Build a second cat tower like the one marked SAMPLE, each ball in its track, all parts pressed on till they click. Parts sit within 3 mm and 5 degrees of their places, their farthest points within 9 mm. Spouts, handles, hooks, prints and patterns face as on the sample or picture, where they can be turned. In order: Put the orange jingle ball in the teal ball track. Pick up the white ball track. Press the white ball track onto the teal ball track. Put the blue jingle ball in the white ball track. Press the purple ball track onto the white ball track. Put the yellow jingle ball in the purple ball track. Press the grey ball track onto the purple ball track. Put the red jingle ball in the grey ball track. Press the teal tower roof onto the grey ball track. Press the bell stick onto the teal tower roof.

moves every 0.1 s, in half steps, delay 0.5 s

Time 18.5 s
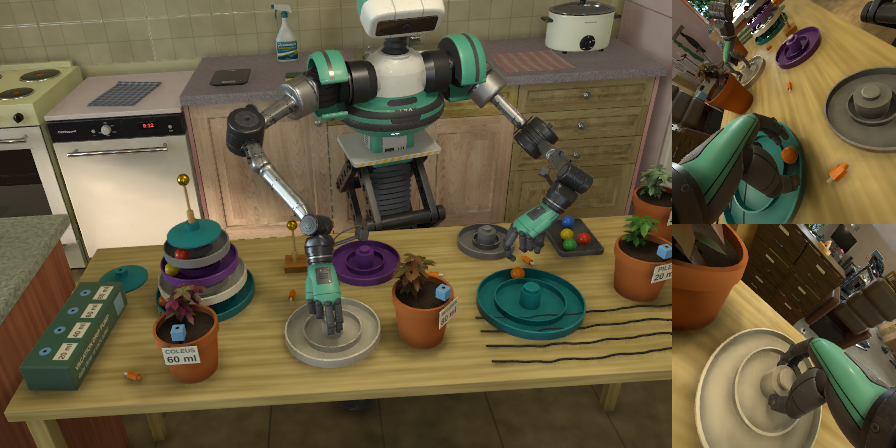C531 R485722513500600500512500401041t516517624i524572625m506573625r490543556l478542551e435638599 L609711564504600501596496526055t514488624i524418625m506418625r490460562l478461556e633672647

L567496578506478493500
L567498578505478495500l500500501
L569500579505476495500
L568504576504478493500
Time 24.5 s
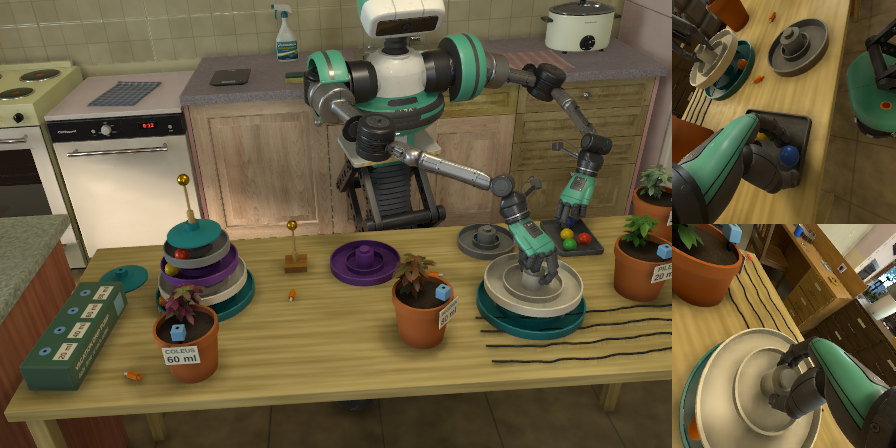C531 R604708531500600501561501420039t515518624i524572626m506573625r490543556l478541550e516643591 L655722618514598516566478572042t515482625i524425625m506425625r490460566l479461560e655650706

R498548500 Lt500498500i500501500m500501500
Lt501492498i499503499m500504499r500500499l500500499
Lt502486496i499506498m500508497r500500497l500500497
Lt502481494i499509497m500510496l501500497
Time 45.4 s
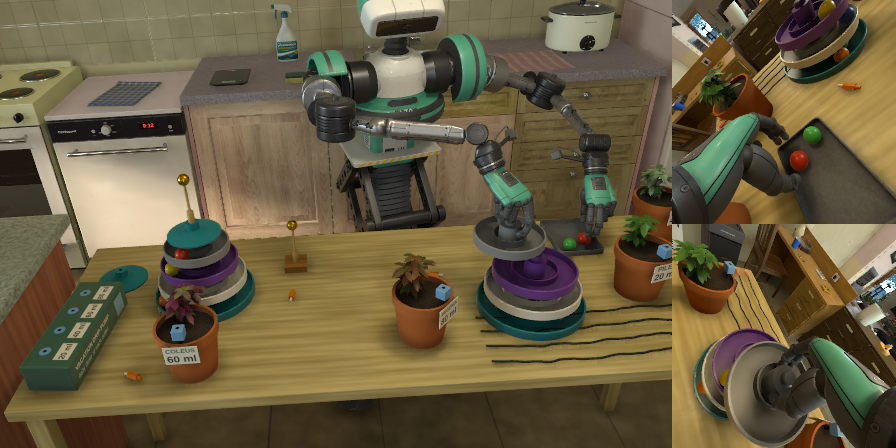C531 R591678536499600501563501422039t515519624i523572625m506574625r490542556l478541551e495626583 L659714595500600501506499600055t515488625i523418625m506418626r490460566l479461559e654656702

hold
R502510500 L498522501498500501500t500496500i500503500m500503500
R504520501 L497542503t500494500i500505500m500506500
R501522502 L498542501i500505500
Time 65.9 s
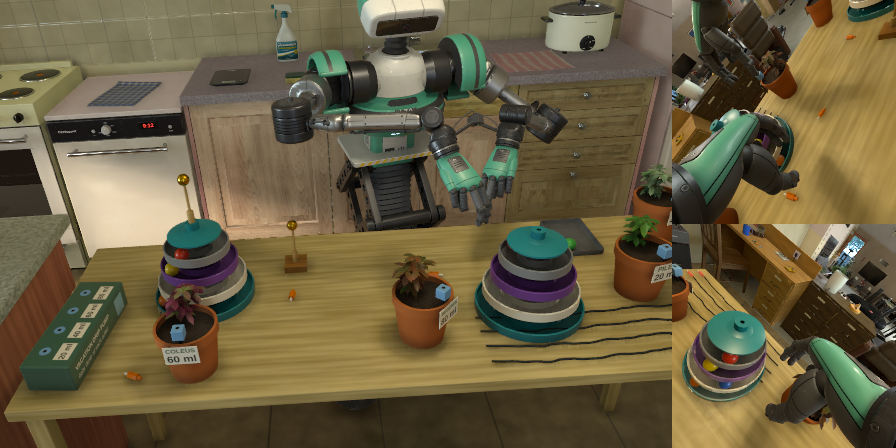C531 R563670541515599502536497407070t514504624i524589625m506590625r490540566l478539559e463626584 L589685584500600500547500588046t515484624i524424625m507423626r490460566l479461560e646670669

R393506534505506495500
R395506534505506495500
R395506534503506495500
R396508536503506495500
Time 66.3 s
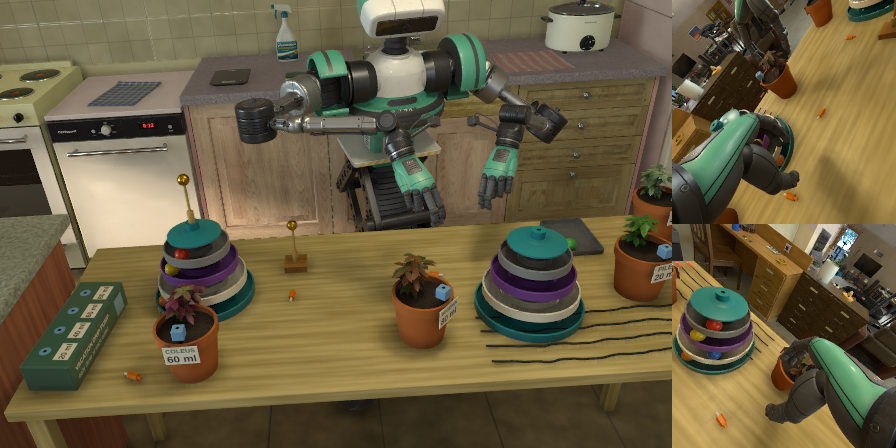C531 R540672547519598503531497405070t515504624i524589625m506590625r490540566l478539559e441629594 L589685584500600500547500588046t515484624i524424625m507423626r490460566l479461560e646670669

R397508541503506495500
R397508541503506495500
R399512541503506497500e474500625
R403516544503506495500
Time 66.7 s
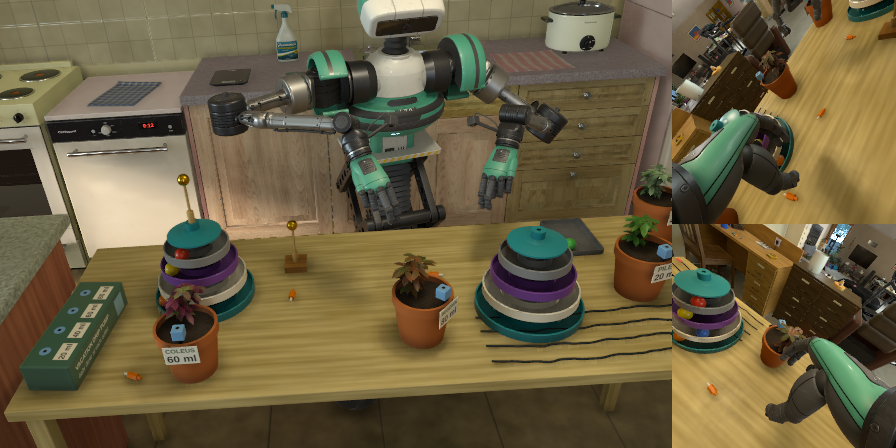C531 R517673554524597504527498404070t515504624i524589625m506590625r490540566l478539559e421630612 L589685584500600500547500588046t515484624i524424625m507423626r490460566l479461560e646670669

R406522549503506495500
R405526551503506495500
R411532552503506495500e520500612
R420538550503506495500e524502596
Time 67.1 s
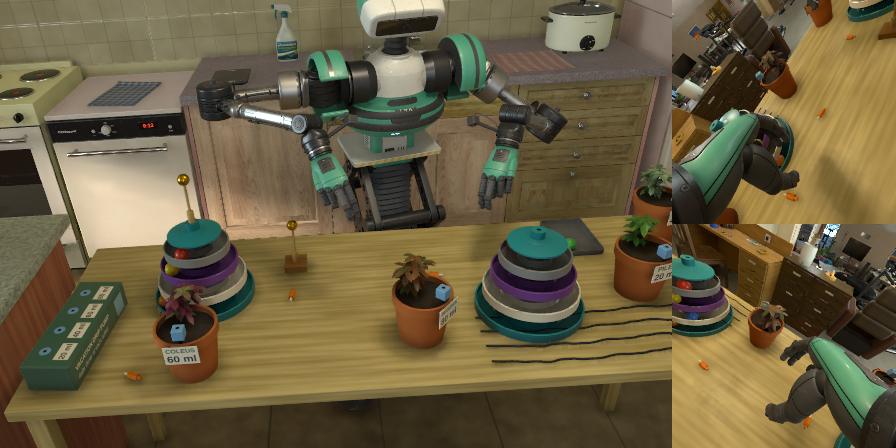C531 R494675563528596504522498402070t515504624i524589625m506590625r490540566l478539559e409628639 L589685584500600500547500588046t515484624i524424625m507423626r490460566l479461560e646670669

R441538541503504497500e523504567
R460534527502502499500
R480522514
hold
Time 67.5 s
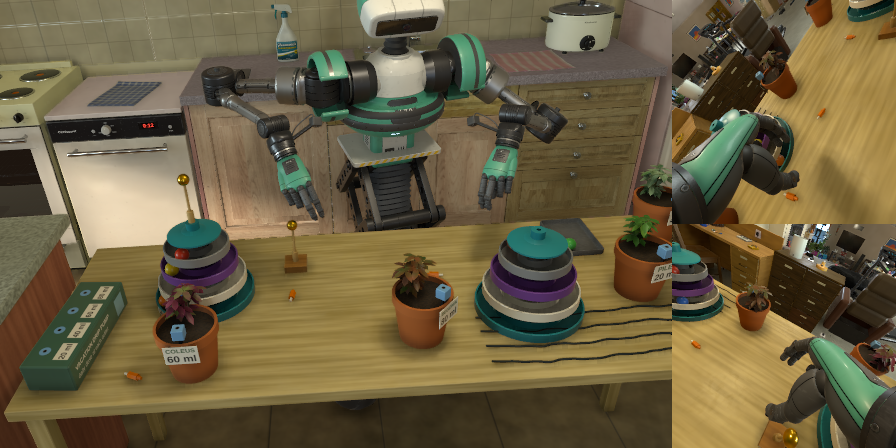C531 R474679573533594504517499401070t515504624i524589625m506589625r490540566l478539559e409628667 L589685584500600500547500588046t515484624i524424625m507423626r490460566l479461560e646670669

R500500500500500500500
hold
R500504500t500505500i500497500m500497500
R500522502t500510500i500491500m500492500
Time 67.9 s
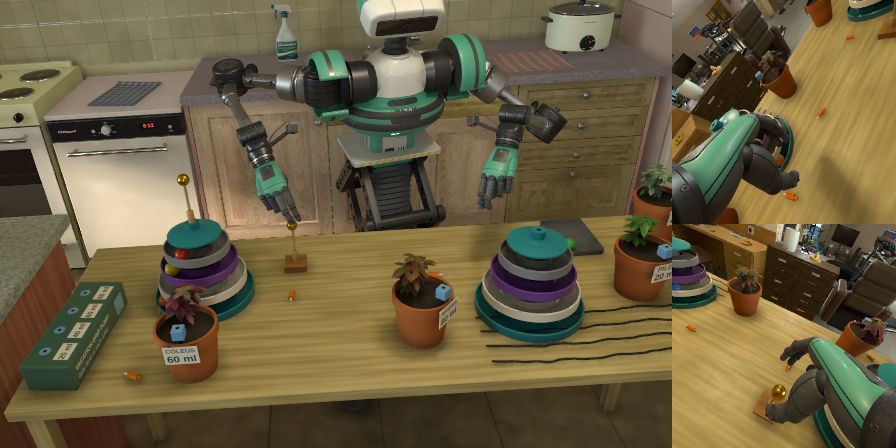C531 R460687582536593504513500401070t515504624i524589625m506589625r490540566l478539559e413629683 L589686585500600500547500588046t515484624i524424625m507423626r490460566l479461560e646670669

R498546501t500514500i500487500m500488500
R498570500t500513500i500488500m500488500
R498586500t500501500i499500500m500499500e489510470
R500592500t501505500i499497500m500498500r500500499l501500499e487516468
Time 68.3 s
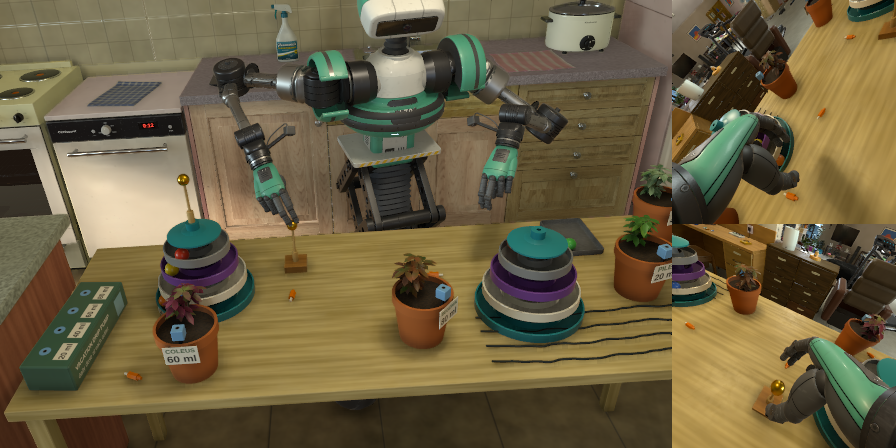C531 R460688583536593504513500401070t515504624i524589625m506589625r490540566l478539559e414629684 L589685585500600500547500588046t515484624i524424625m507423626r490460566l479461560e646670669

R500588500t500501500i500496500m500495500r500500501l500500501e485500453
R500572500t500503500m500495500r500500501l500500501e487490445
R500550500t500501500i500499500m500499500e490488456
R500526502t501509499i500497499m500497499r500500498l500501499e496492476
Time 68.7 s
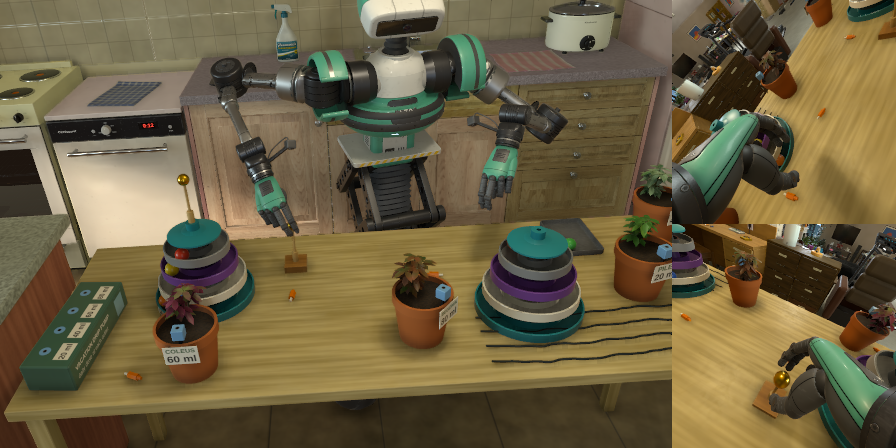C531 R459700583536593505513500401042t515519624i524575625m506576625r490540566l478539559e413628681 L589685585500600500547500588046t515484624i524424625m507423626r490460566l479461560e646670669

Rt500499500i500499500m500499500r500500499l501500500
Rt500505499i500496499m500496499r500500499l501500499
Rt500497501i500501501m500500501r500500501l500500501
hold
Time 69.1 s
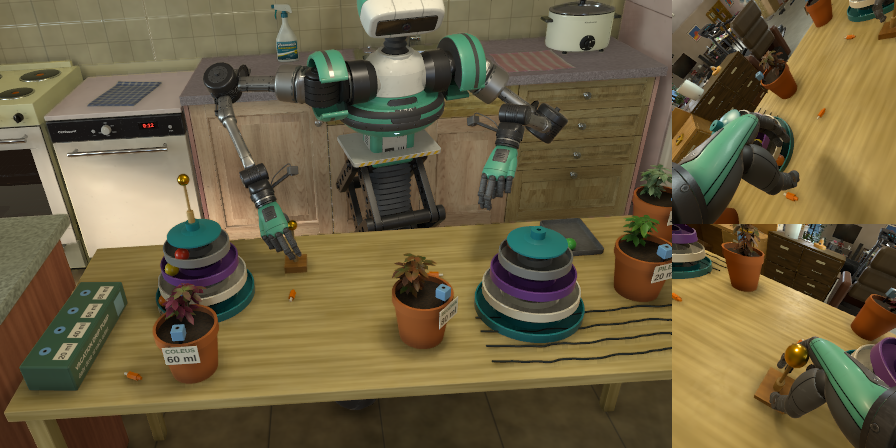C531 R459718583536593505513500401037t515520624i524572625m506573625r490540566l478539560e410629671 L589685584500600500547500588046t515484624i524424625m507423626r490460566l479461560e646670669

hold
R500498498
hold
hold
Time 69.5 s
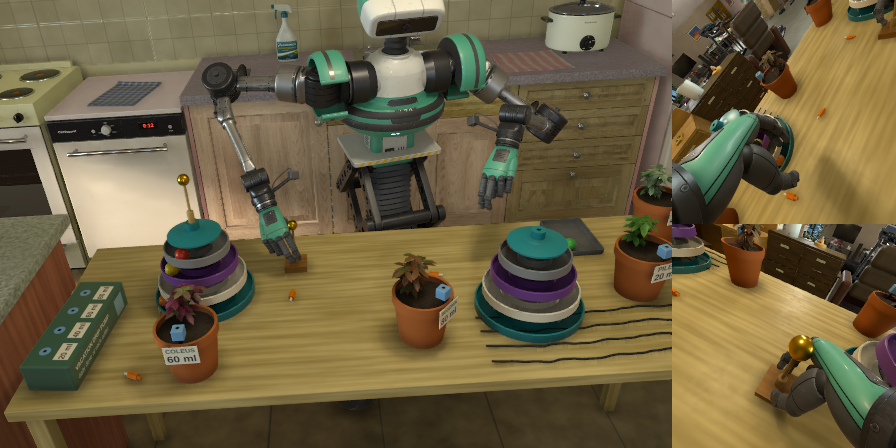C531 R459720583536593505513500401031t515524624i524569625m506571625r490540565l479539559e409628668 L589685585500600500547500588046t515484624i524424625m507423626r490460566l479461560e646670669

hold
Rt500507500i500493500m500493500
Rt500512500i500487500m500488500
Rt500513500i500487500m500487500
Rt500505499i500493499m500493499
Rt500505499i500496499m500496499
Ri500497499m500497498l501500499
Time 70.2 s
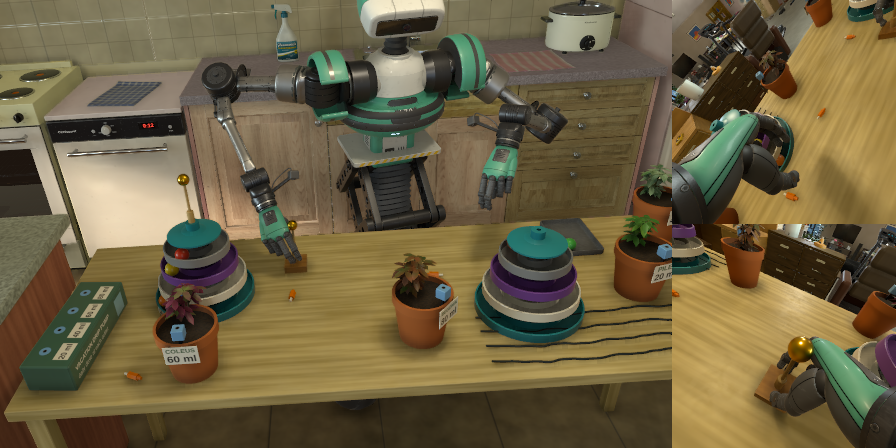C531 R459719583536593504513500401035t515521625i524572626m506572626r490540566l478539560e409628668 L589685584500600500547500588046t515484624i524424625m507423626r490460566l479461560e646670669

Rt501511497i499494498m500494497r500500497l501500497
Rt501516494i498492497m500491496
Rt500512496i499495498m500494497r500500497l501500497
Rt500510497r500500497l501500497
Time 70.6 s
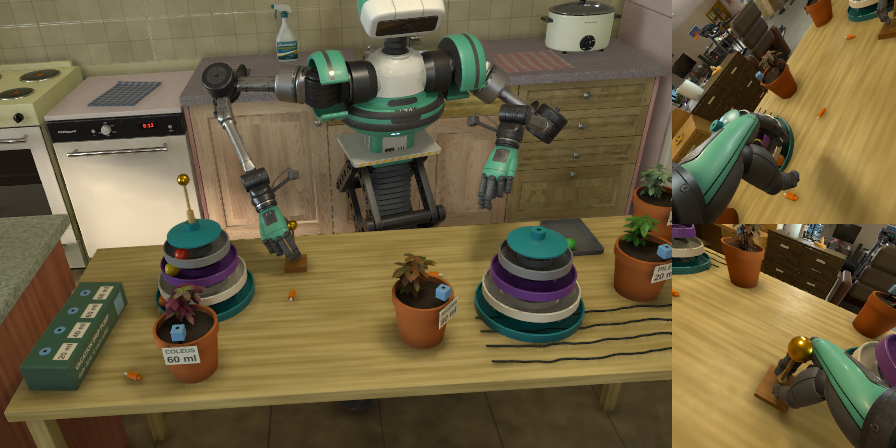C531 R459719583536593504513500401011t515533625i524558626m506560626r490540566l478539560e409628668 L589685584500600500547500588046t515484624i524424625m507423626r490460566l479461560e646670669

hold
Ri499496499m499494498r500500497l500500498
hold
R500490500r500500497l500500498
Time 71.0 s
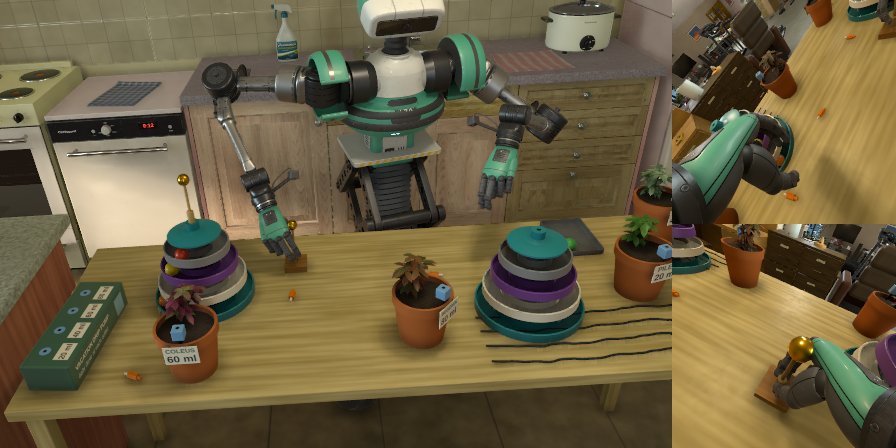C531 R459719583536593504513500401008t516534624i524556625m507559625r490540564l479539558e409628668 L589685584500600500547500588046t515484624i524424625m507423626r490460566l479461560e646670669

R500474500
R509460496
R528454488500496500500r499501498l500501499
R551452477500494500500
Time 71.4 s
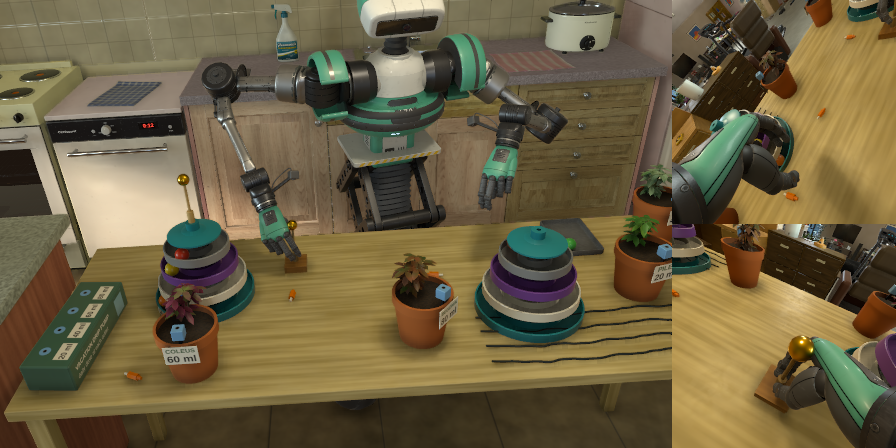C531 R459719583536593504513500401008t516534624i524556625m506559625r491540561l479539555e409628668 L589685584500600500547500588046t515484624i524424625m507423626r490460566l479461560e646670669

R574452467500492500500e493520461
R590452462500490500500r500502499l500501499e492526440
R594454459500490500500e495524420
R596456460500490500500
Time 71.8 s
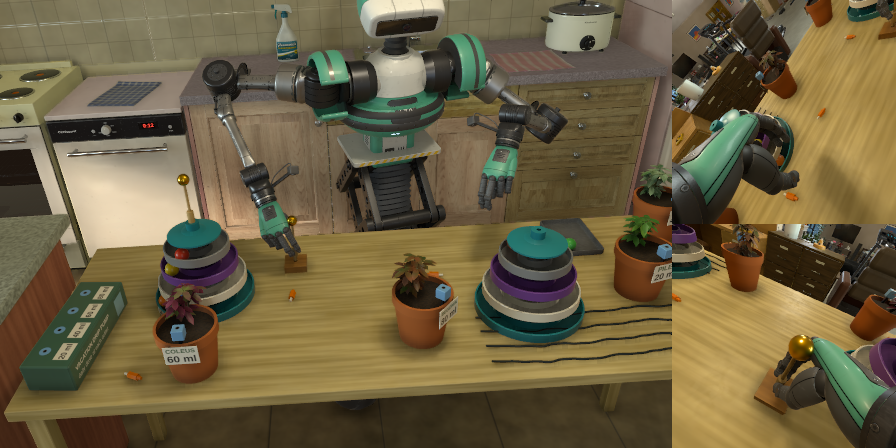C531 R460714582536593504513500401008t516534624i524556625m506559625r491540558l479539553e409626670 L589685584500600500547500588046t515484624i524424625m507423626r490460566l479461560e646670669

R596458460500490500500
R597458458499492498500
R596460460499492498500
R596460460500490500500
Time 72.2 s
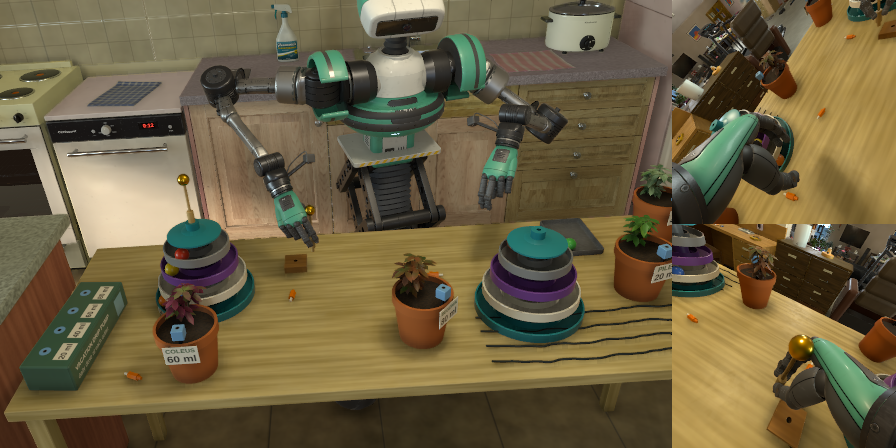C531 R475704576535593507519500402008t516534624i524556625m506559625r490541556l478541552e408630662 L589685585500600500547500588046t515484624i524424625m507423626r490460566l479461560e646670669

R596460460500490500500
R596458460498490500500e551486399
R596458460498490500500e558478405
R596458460500492500500t500512496i499494498l500501500
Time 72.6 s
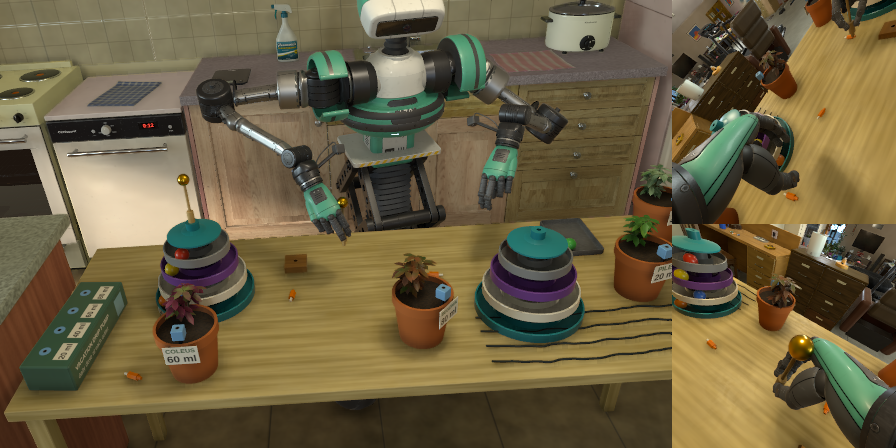C531 R496695567535593510526500403008t516534624i524556625m506559625r490542556l478541551e409632640 L589685584500600500547500588046t515484624i524424625m507423626r490460566l479461560e646670669

R596462462500492500500t500514495m500493497
R598458462499490498500t500512496
R596458462499490498500t500514496
R596458462500490500500t501515494i498493497m500492496
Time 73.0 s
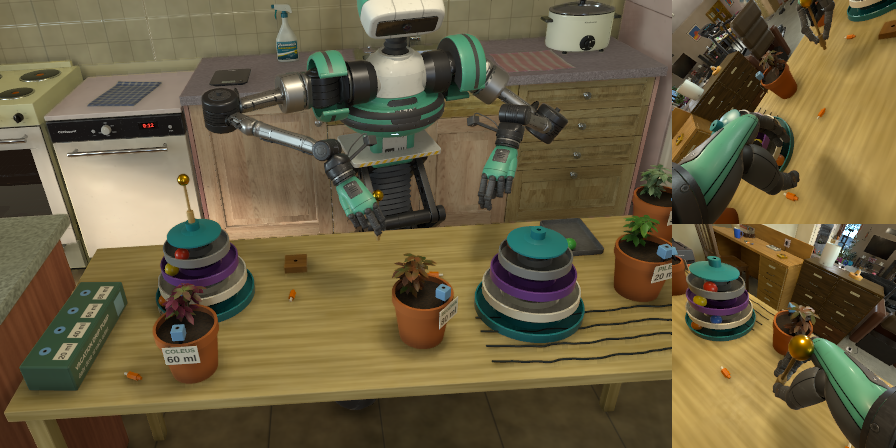C531 R517687558534593512534500406008t516534624i524556625m506559625r490542556l478541551e418630617 L589685584500600500547500588046t515484624i524424625m507423626r490460566l479461560e646670669

R598458462500490500500
R597460464498490500500t501515495e593478457
R597460464498492500500m499492497
R597460464499492498500
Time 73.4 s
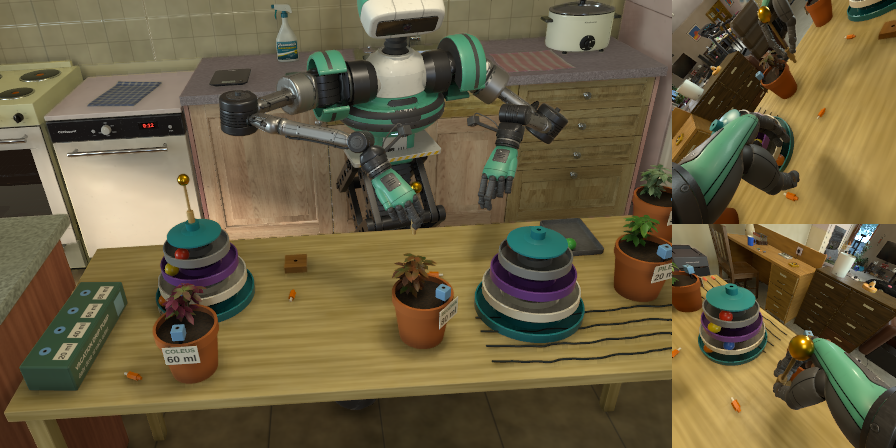C531 R538678549533593515540500408007t515535624i524555625m506559625r490543556l478542551e434626599 L589685584500600500547500588046t515484624i524424625m507423626r490460566l479461560e646670669

R597462466500490498500
R598464468500490500500
R600466469498490500500
R599474475499492498500
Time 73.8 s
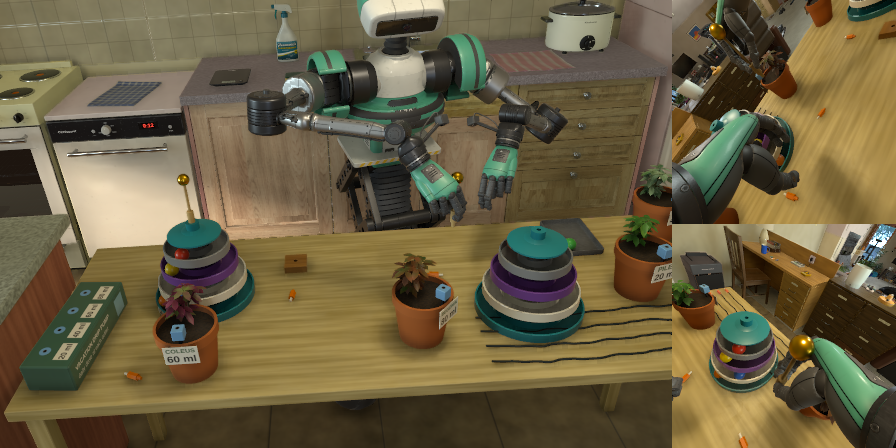C531 R559669541532593518547501412007t515534624i524555625m507558625r490543556l478542551e454622587 L589685584500600500547500588046t515484624i524424625m507423626r490460566l479461560e646670669

R593490482499494498500
R571510488498494500500
R538534495498494500500
R513536497
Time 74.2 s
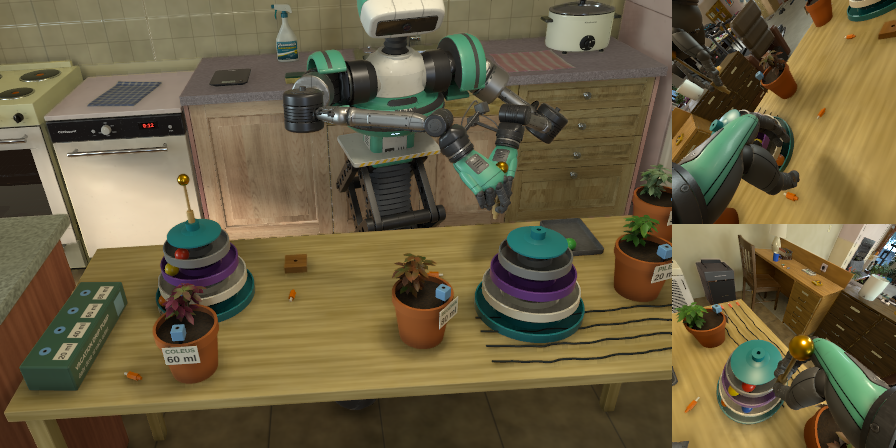C531 R581660533530593520554501416007t515535624i524555625m506558625r490543556l478542551e477620582 L589685584500600500547500588046t515484624i524424625m507423626r490460566l479461560e646670669

R503518497t501513496i499495498m500493497
Rt500510497i499496499m500495498
hold
hold
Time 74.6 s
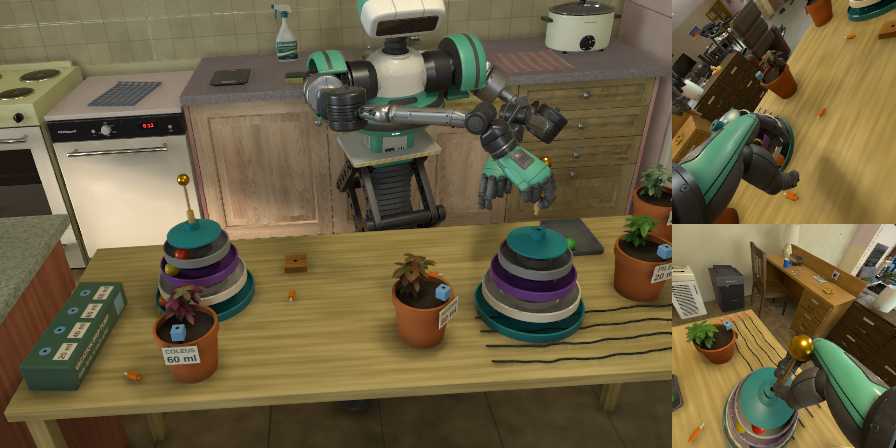C531 R601658530529593522559501419007t515535624i524555625m506558625r490543556l478542551e501621584 L590685584500600500547500588046t515484624i524424625m507423626r490460566l479461560e646670669

R494504501496500499500i499495498
R489510503493500496500
R491516502495500497500
R496516501
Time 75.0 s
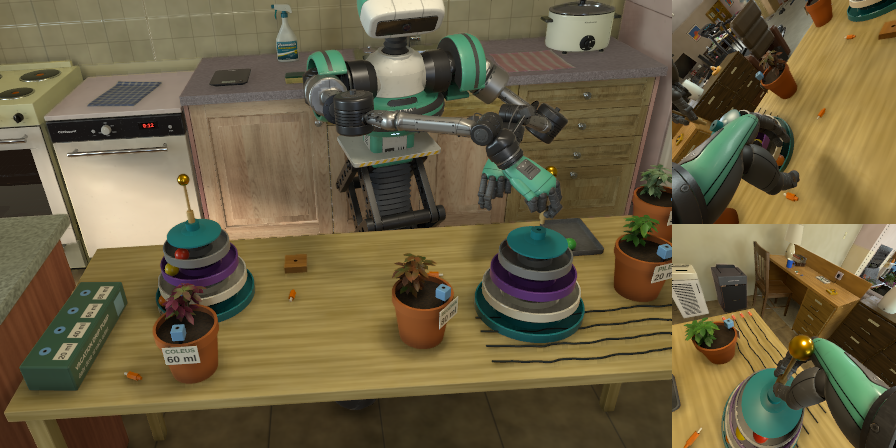C531 R603663529530593522560500420007t515534624i524555625m506559625r490543556l478542551e503624585 L589685584500600500547500588046t515484624i524424625m507423626r490460566l479461560e646670669

R500512502
R502510500
R500510500
R498510500
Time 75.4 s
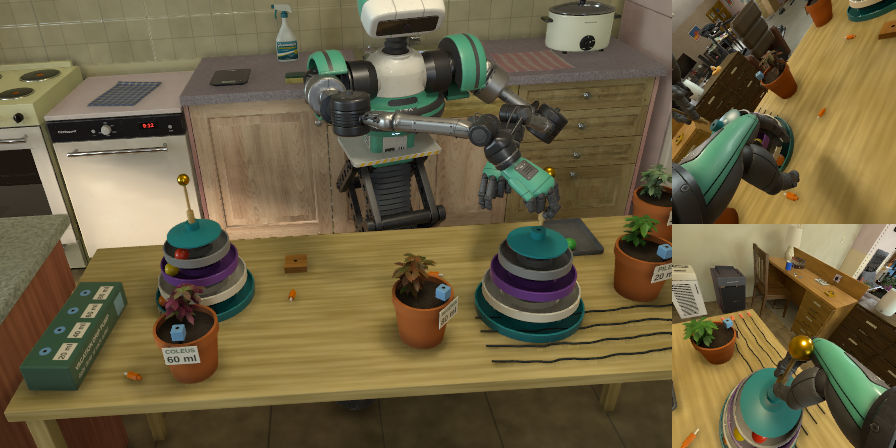C531 R602664529531593519560497420008t515534624i524555625m506559625r490543556l478542551e500624584 L590685584500600500547500588046t515484624i524424625m507423626r490460566l479461560e646670669

R498510500t501511497m500494498
Rt501510497
Rt501512496i498495498
Rt500514495i498494497m499493497
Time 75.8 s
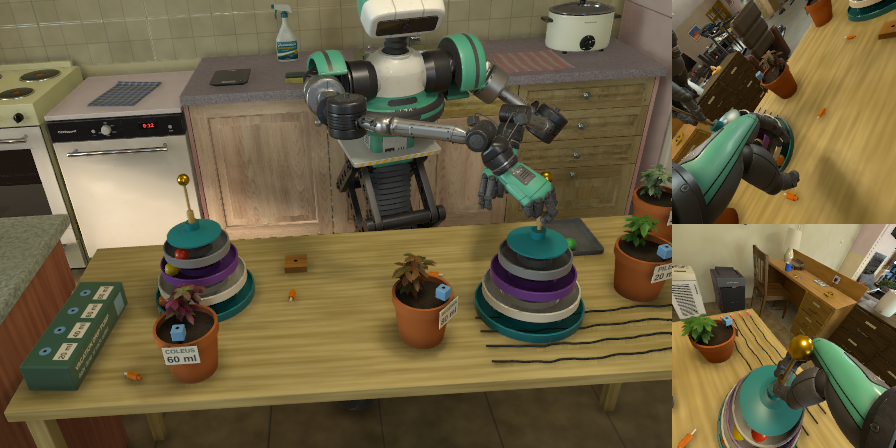C531 R602667529531593519560496420008t515534624i524555625m506559625r490543556l478542551e499625584 L589685584500600500547500588046t515484624i524424625m507423626r490460566l479461560e646670669

R500502500t500510497i499495498m499495498
R500508500496500499500
R500516502t500511497m500494498
R498522501t500513496i498494498m500494497
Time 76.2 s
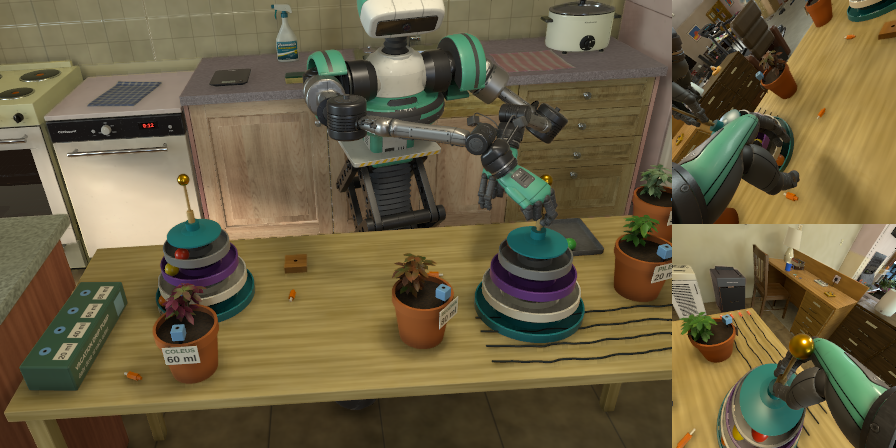C531 R601668530531593519560496420008t516534624i524555625m506558626r490543556l478542551e499626584 L589685585500600500547500588046t515484624i524424625m507423626r490460566l479461560e646670669

R500526500498500501500t500514495i498493497m500493497
R500522498t500514495i498492497m500492497
hold
hold
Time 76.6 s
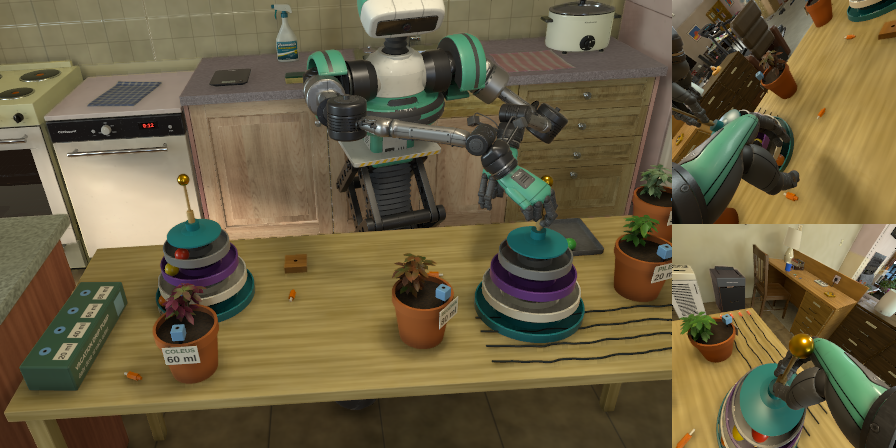C531 R602669530531593518560495420007t516534624i524556625m506558625r490543556l478542551e498626583 L589685585500600500547500588046t515484624i524424625m507423626r490460566l479461560e646670669

hold
R500512500t499507498i499496499m500496499
R500508500t500501500i500501500m500500501
R500506498t500499500m500501500
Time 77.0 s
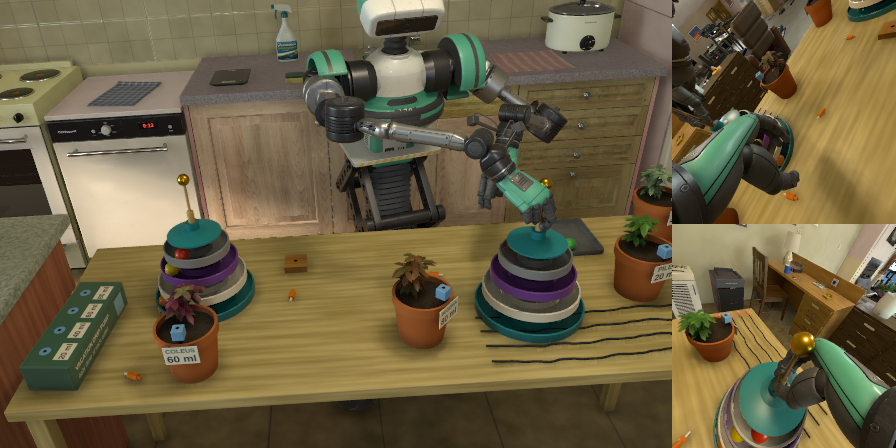C531 R601671530532593516560493420007t516535624i524555625m506558625r490543556l478542551e498627583 L589685585500600500547500588046t515484624i524424625m507423626r490460566l479461560e646670669

R500504500t500499500i500501500m500502500
R500498500t500498500i500502500
R500490500t500498500i500503500m500503500
R500470502t499491500i500511500m500509500r500500503l501498502
R500448502t499487500i500515500m500513500r500499504l500499503
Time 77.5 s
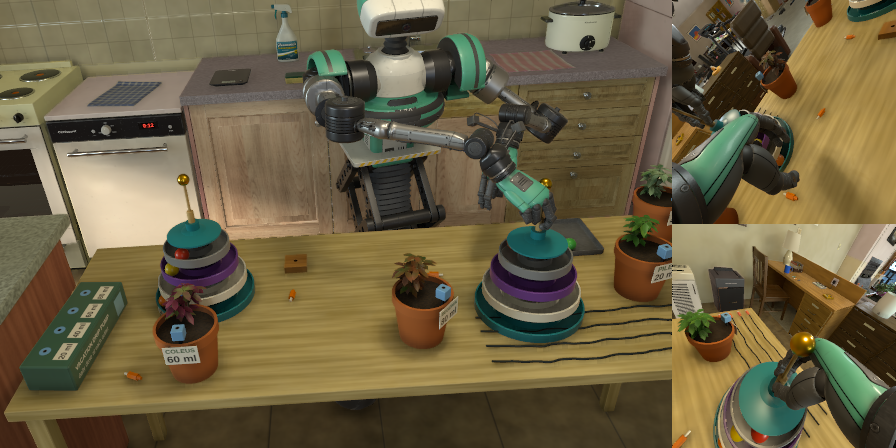C531 R601671530532593516560494420009t517534624i524557625m506559626r490543556l478542551e498627583 L589685585500600500547500588046t515484624i524424625m507423626r490460566l479461560e646670669

R500422500t499490500r500497504l501498505
R501406502r500498505l500499504
R501398502r500499505
R497400503r500500504l500500502
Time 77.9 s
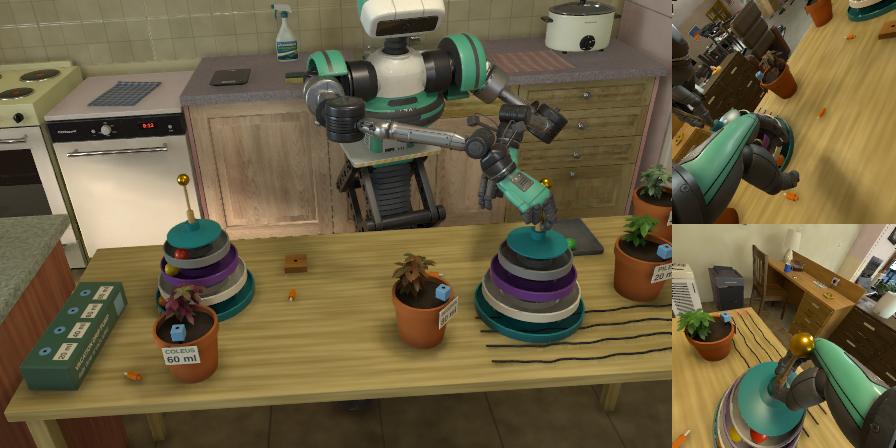C531 R601670529531594516560494420015t517531624i524560625m506562626r490543556l478542551e498627583 L589685584500600500547500588046t515484624i524424625m507423626r490460566l479461560e646670669

R484414515498502508500
R469432527494504515500r500500502l500500502
R448454545491504518500e448446504
R431472561489506520500l501500501
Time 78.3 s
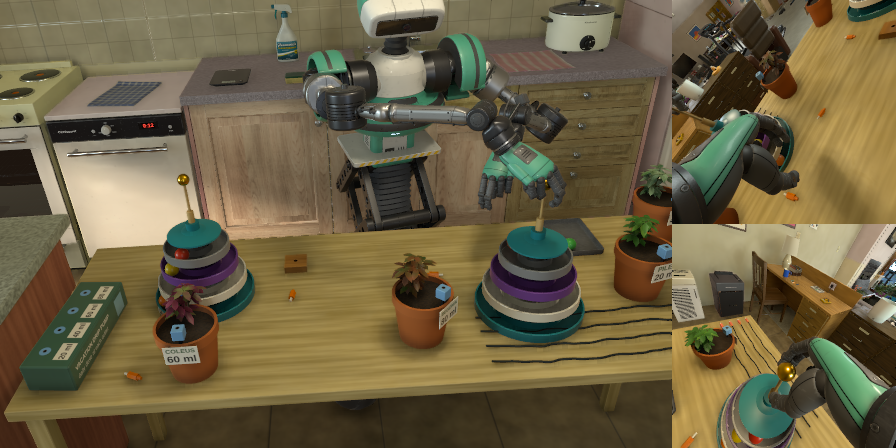C531 R601653530531594516560494420039t515520624i524574625m506574626r490540562l478540556e499620584 L589685584500600500547500588046t515484624i524424625m507423626r490460566l479461560e646670669

R425488572491506520500l501499501
R428498575491506520500
R431500572491506520500
R434496566493504521500
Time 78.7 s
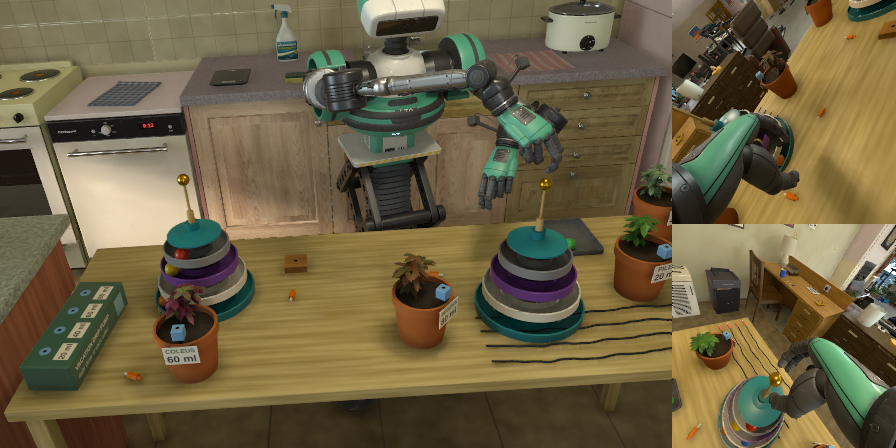C531 R597635534525596513559496419040t515519624i524574625m506574626r490540566l478540559e498610586 L589685584500600500547500588046t515484624i524424625m507423626r490460566l479461560e646670669

R445498548495504519500
R458500529497502514500
R478502513498500508500
hold
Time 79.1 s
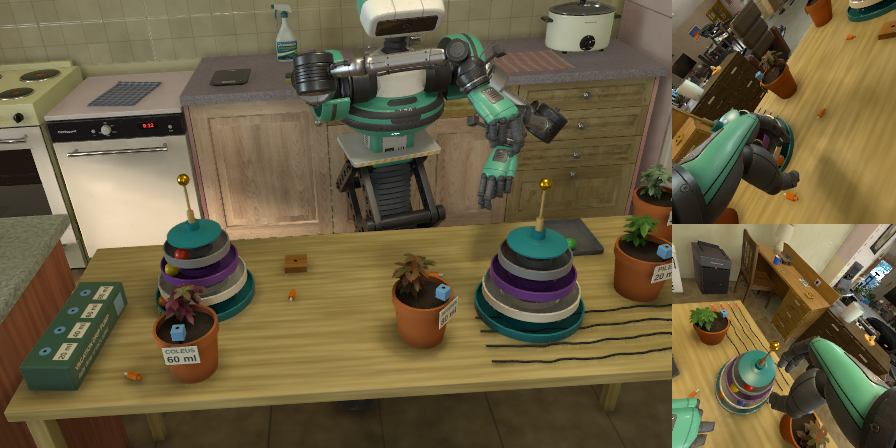C531 R581633549511599504555497417040t515519624i524574625m506574626r490540566l479539560e481600587 L589685584500600500547500588046t515484624i524424625m507423626r490460566l479461560e646670669

hold
hold
hold
hold
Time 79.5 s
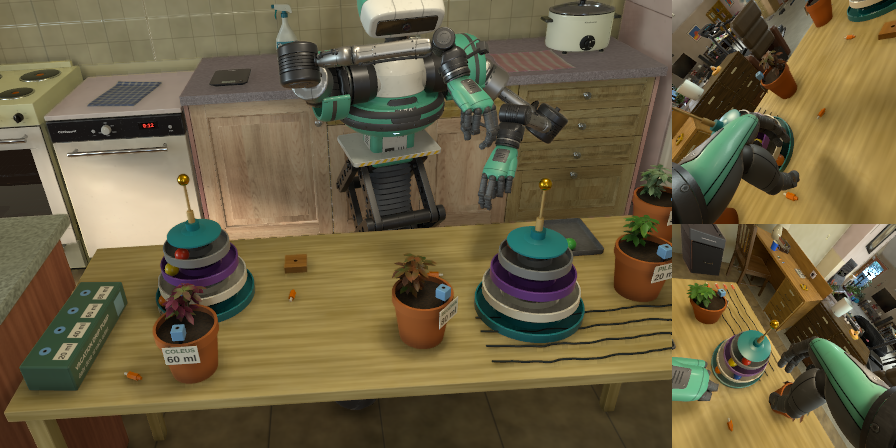C531 R569633558500600500553500415040t515519624i524574625m506574626r490540566l479539560e472596590 L589685585500600500547500588046t515484624i524424625m507423626r490460566l479461560e646670669

R500500502
hold
hold
hold
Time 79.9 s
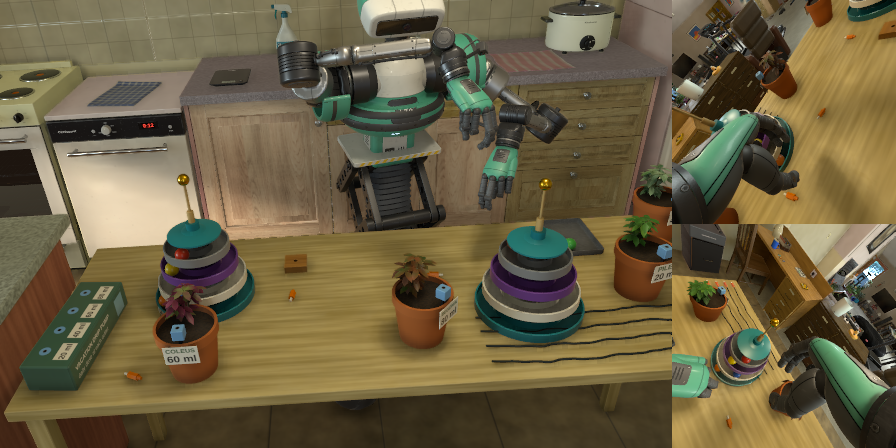C531 R569633558499600500553500415040t515519624i524574625m506574626r490540566l479539560e472595590 L589685584500600500547500588046t515484624i524424625m507423626r490460566l479461560e646670669

hold
hold
hold
hold
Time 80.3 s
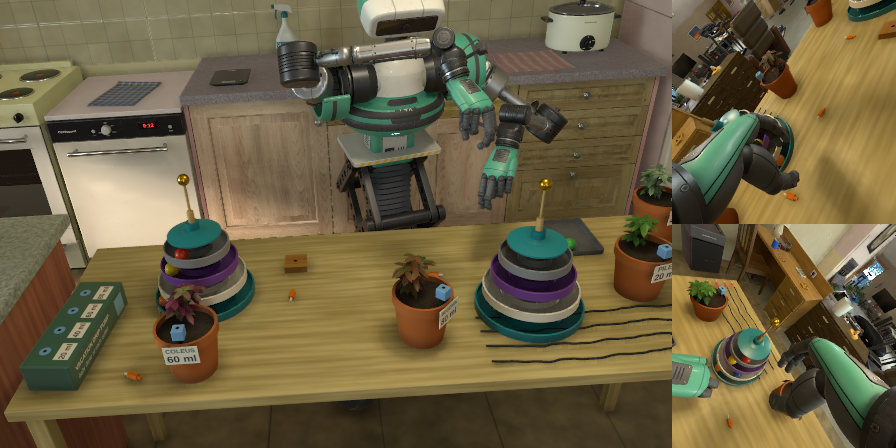C531 R569633558500600500553500415040t515519624i524574625m506574626r490540566l479539560e472595590 L589685584500600500547500588046t515484624i524424625m507423626r490460566l479461560e646670669

hold
hold
hold
hold
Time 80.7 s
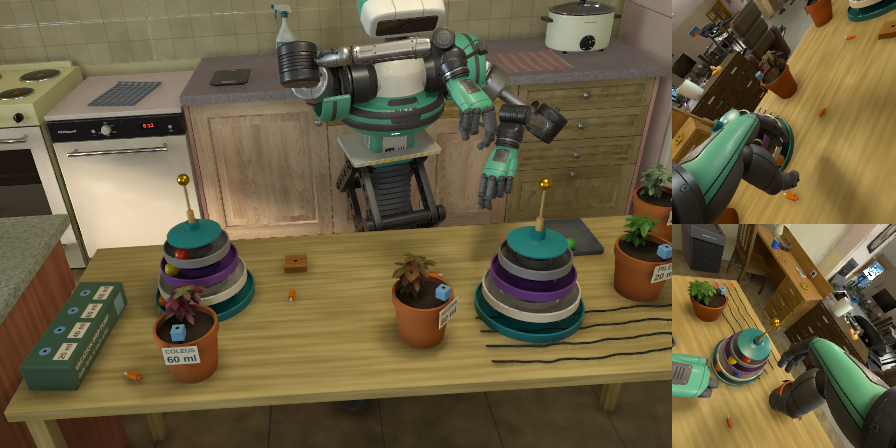C531 R569633558499600500553500415040t515519624i524574625m506574626r490540566l479539560e472595590 L589685584500600500547500588046t515484624i524424625m507423626r490460566l479461560e646670669

done
